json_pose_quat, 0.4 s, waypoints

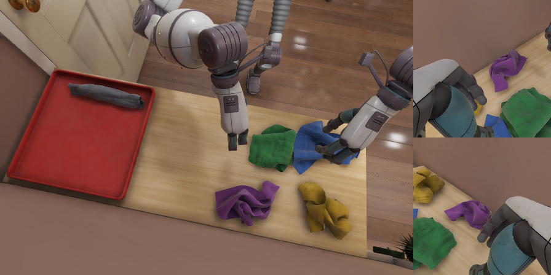R 750 -101 143, -3 17 -99, 99 17 0, 43, tips 22 26 153, 30 90 155, 6 90 155. L 749 147 163, -5 -17 -98, -98 22 1, 41, tips 21 -27 153, 30 -89 154, 6 -89 154. Base. Camera 980 -177 765, -29 -1 -96, -14 99 3
{"right": {"position": [0.750, -0.101, 0.143], "rotation": [0.066, -0.642, -0.762, -0.054], "gripper": 0.043, "thumb": [0.022, 0.026, 0.153], "index": [0.030, 0.090, 0.155], "middle": [0.006, 0.090, 0.155]}, "left": {"position": [0.749, 0.147, 0.163], "rotation": [0.072, 0.623, -0.777, 0.053], "gripper": 0.041, "thumb": [0.021, -0.027, 0.153], "index": [0.030, -0.089, 0.154], "middle": [0.006, -0.089, 0.154]}, "base": [0.000, 0.000, 0.000]}

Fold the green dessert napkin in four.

{"right": {"position": [0.747, -0.067, 0.116], "rotation": [0.041, -0.668, -0.742, -0.031], "gripper": 0.044, "thumb": [0.022, 0.025, 0.153], "index": [0.030, 0.091, 0.155], "middle": [0.006, 0.091, 0.155]}, "left": {"gripper": 0.042, "middle": [0.006, -0.088, 0.154]}}
